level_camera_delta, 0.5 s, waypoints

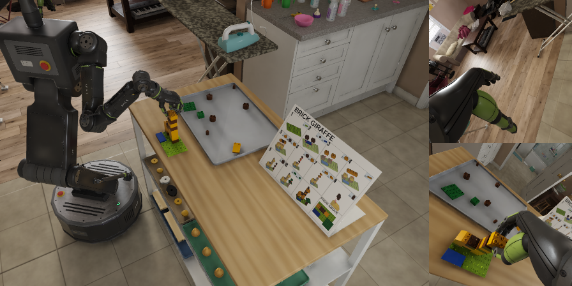R -186 896 1139, 1 100 0, 89 -1 45, 26, tips 14 27 124, 24 68 125, 6 68 125, -10 42 56, -22 42 51. L -898 735 1792, 0 100 0, -20 0 -98, 96, tips 15 12 123, 21 -106 124, 4 -106 125, -13 -107 122, -28 -104 102. Base. Camera 1070, 0 69 73, 100 0 0

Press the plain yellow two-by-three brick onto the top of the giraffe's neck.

R501511499500501503485t503529489i498485496m499486495r500500500l501500500 L499500500 B500500500
